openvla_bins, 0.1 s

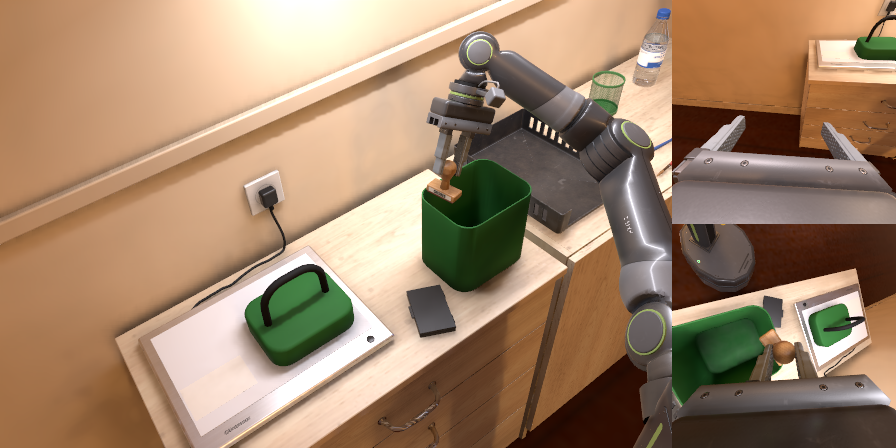R 206 -103 1049, -20 93 30, -90 -5 -44, 29. L -87 565 555, -53 -3 84, 78 -41 48, 110. Camera 940, -11 -72 -68

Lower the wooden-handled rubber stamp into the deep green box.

129 130 131 128 128 125 0 128 128 128 128 128 128 255
